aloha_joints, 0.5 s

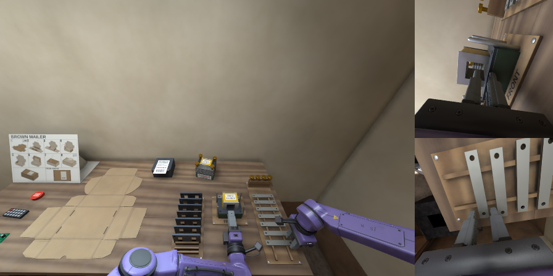R joints 36 97 111 125 56 71 -67, 330 -404 879, 0 1 -100, 99 -17 0, 27. L joints 51 -13 64 69 -64 106 -9, 465 -180 899, 98 -17 -5, -5 1 -100, 16. Torso joints 830. Base. Camera 137 -15 1565, 82 -13 -56, -16 -99 0
[0.896, -0.230, 1.126, 1.205, -1.120, 1.848, -0.165, 0.17, 0.634, 1.696, 1.945, 2.180, 0.981, 1.244, -1.176, 0.28, 0.830, 0.000, 0.000, 0.000]

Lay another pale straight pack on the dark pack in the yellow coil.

[0.895, -0.232, 1.126, 1.201, -1.119, 1.844, -0.163, 0.17, 0.626, 1.681, 1.924, 2.154, 0.965, 1.221, -1.172, 0.00, 0.830, 0.000, 0.000, 0.000]
